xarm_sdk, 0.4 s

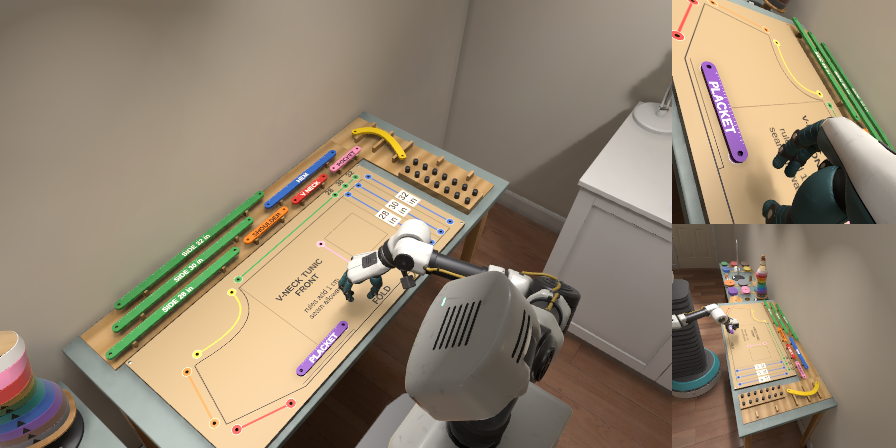R 403 -349 79, 3 2 -100, 77 64 4, 31, tips 15 24 124, 24 70 126, 6 70 125, -10 40 66, -21 39 60. Base. Camera -46 324 1248, 41 -52 -75, -79 -62 0
arm.set_servo_cartesian([403.1, -349.3, 79.5, 177.9, -0.1, 129.9])
arm.set_gripper_position(277)
arm.move_thumb(15.0, 23.8, 124.2)
arm.move_index(23.7, 70.5, 125.9)
arm.move_middle(5.9, 69.7, 125.2)
arm.move_ring(-10.1, 40.0, 66.2)
arm.move_little(-21.5, 38.9, 59.7)
base.move(0.0, 0.0, 0.0)

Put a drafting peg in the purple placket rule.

arm.set_servo_cartesian([402.9, -349.7, 79.4, 177.9, -0.1, 129.9])
arm.set_gripper_position(275)
arm.move_thumb(15.2, 23.1, 124.2)
arm.move_index(23.8, 71.1, 125.9)
arm.move_middle(5.9, 70.3, 125.3)
arm.move_ring(-10.2, 40.1, 66.0)
arm.move_little(-21.3, 39.2, 59.4)
base.move(-4.8, -63.8, 0.9)
